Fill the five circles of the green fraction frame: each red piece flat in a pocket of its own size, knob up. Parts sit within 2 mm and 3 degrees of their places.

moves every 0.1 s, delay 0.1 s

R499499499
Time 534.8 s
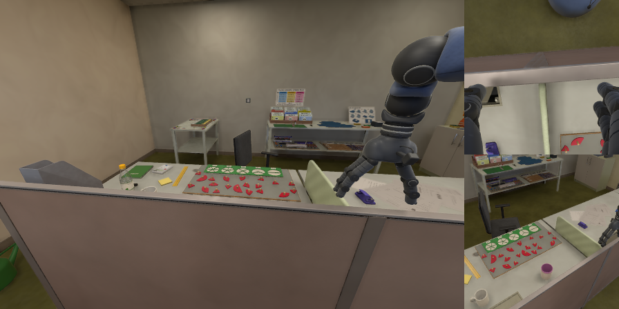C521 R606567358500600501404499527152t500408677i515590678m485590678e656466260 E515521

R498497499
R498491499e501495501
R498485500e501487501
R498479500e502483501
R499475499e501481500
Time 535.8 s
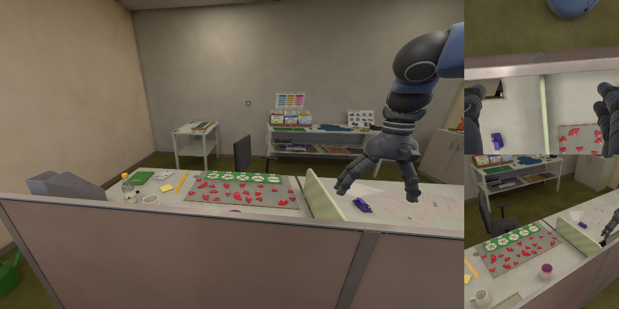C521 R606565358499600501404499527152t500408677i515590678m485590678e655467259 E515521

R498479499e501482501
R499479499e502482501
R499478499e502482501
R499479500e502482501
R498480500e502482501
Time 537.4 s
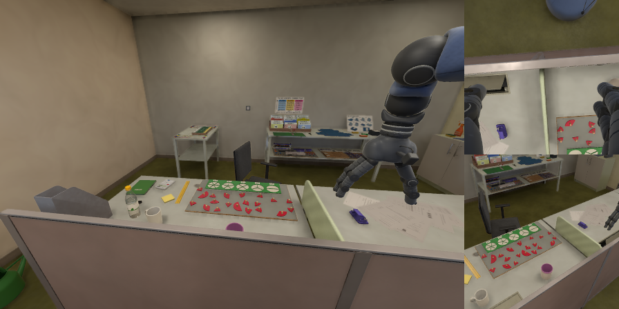C521 R606567358499600501404499527152t500408677i515590678m485590678e655466262 E515521

B523512523
B529515531
B535519538
B541522543
B545525548
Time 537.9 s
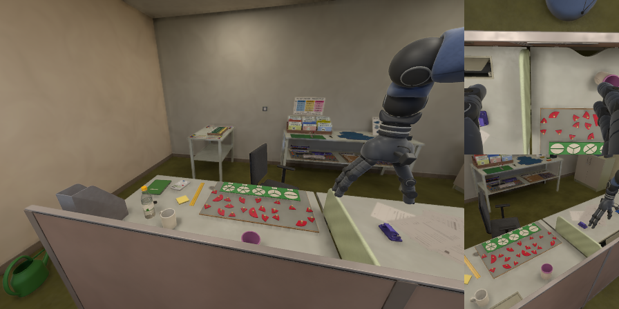C521 R606567359499600501404499527152t500408677i515590678m485590678e653466266 E515521

B548527551
B549527552
B549528553
B549528553
B547526550
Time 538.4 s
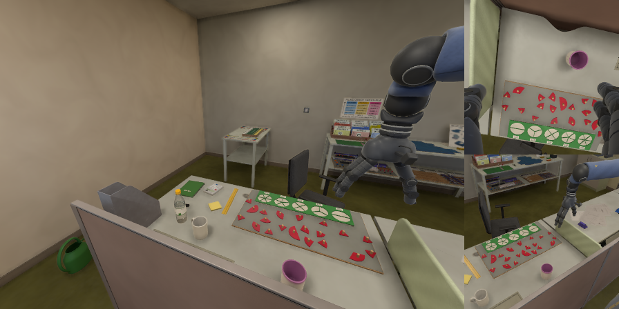C521 R606567358500600500404499527152t500408677i515590678m485590678e653466266 E515521

R499498498 B544524547
B539521542
B534518536
B528515529
B520511522
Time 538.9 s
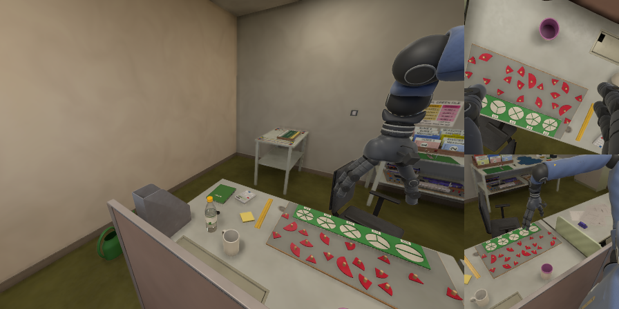C522 R606567357500600500404500527152t500408677i515590678m485590678e655466261 E515521

B513507514
hold
hold
hold
hold
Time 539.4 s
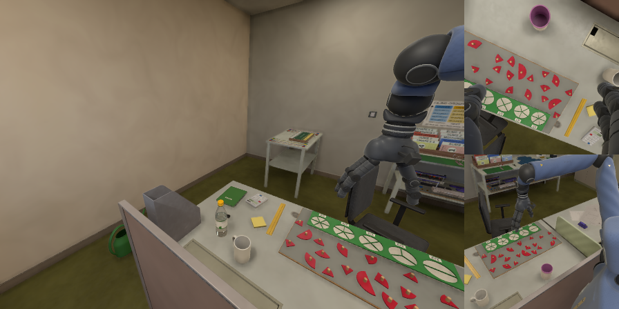C521 R607567357500600501404499527152t500408677i515590678m485590678e656466259 E515521

hold
R498499501 E498501
E483507
E454519
E420533
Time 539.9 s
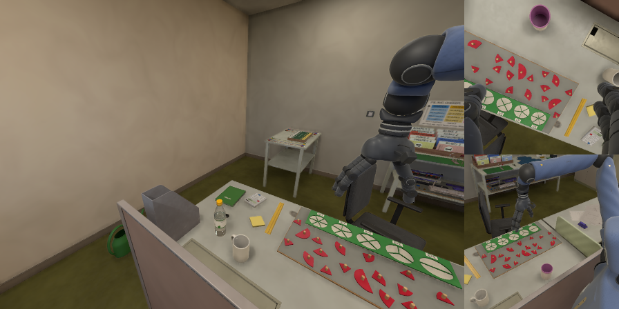C522 R601566362500600500403499523152t500408677i515590678m485590678e654466265 E513522

E391546
E375552
E375552
E390546
E420534
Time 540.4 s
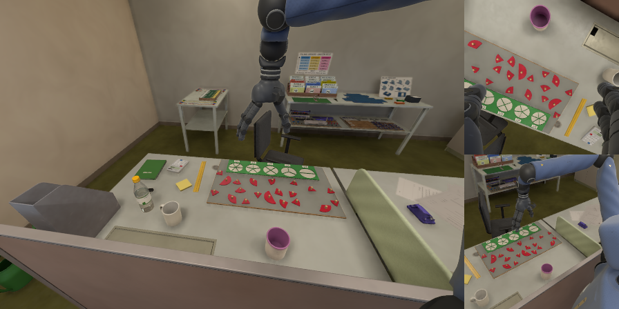C537 R508561398499600500407499464152t500408677i515590678m485590678e606460348 E479536

hold
hold
hold
hold
hold
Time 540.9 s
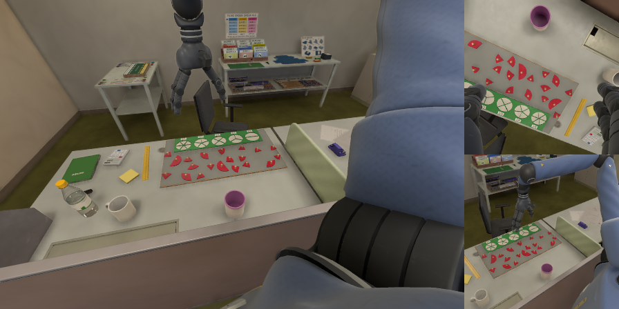C542 R472559397499600500417499445152t500408677i515590678m485590678e579459369 E466542

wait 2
Rt500507500i500494500m500494500
R499499499500501500500t500512500i500488500m500488500
R497499500t500511500i500489500m500489500
R496501502500502501500t500509499i500490499m500490499
R494508504500503501500t500507499i500490499m500490499
R493516505t500506500i500489500m500489500
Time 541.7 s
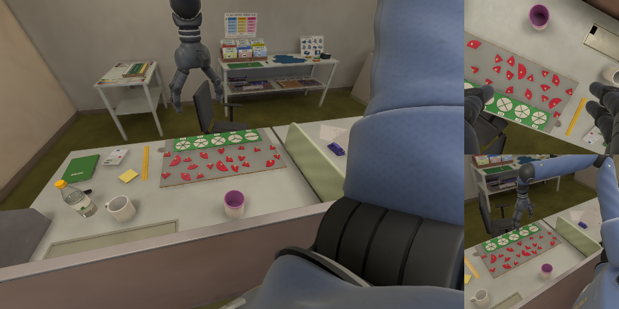C542 R471560398498600500415498447130t500422677i515575678m485575678e577460371 E466542

R493527506500502501500t500506500i500488500m500488500
R492537506499503501500t500507500i500487500m500487500e494520517
R492544506t500508500i500488500m500488500e492521518
R492548506500502501500t500508500i500488500m500488500e492525520
R493550506501503501500t500508500i500488500m500488500e493527521
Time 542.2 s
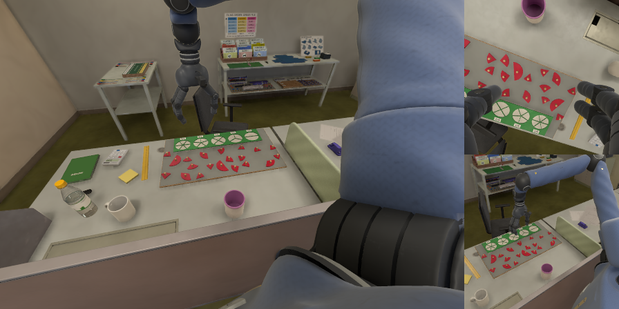C542 R467580402498600498413497451101t500433677i515557678m485557678e572470380 E466542

R493551505500503501500t500509500i500488500m500488500e491528520
R492550505500502502500t500509500i500488500m500488500e491529519
R491550506500502502500t500510500i500488500m500488500e490530519
R492549507500502501500t500509500i500488500m500488500e489531519
R492550506501503501500t500511500i500488500m500488500e488531518
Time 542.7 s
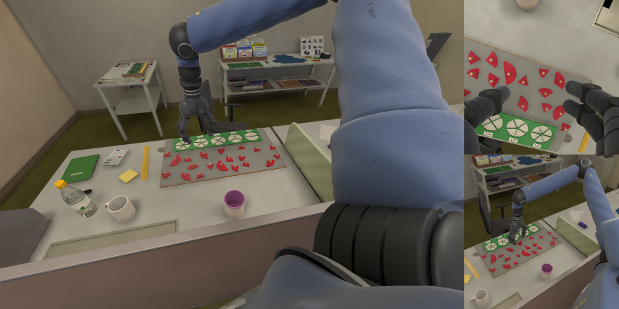C542 R462609406496600497411496455070t500447677i515539678m485539678e565485390 E466542

R492550506501503502500t500512500i500488500m500488500e488530516
R493550507500502502500t500512500i500488500m500488500e488531515
R493550506500502502500t500512500i500488500m500488500e487533515
R493550505501503501500t500512500i500495500m500495500e487533514
R494548505501503501500t500512500i500495500m500495500e487533513
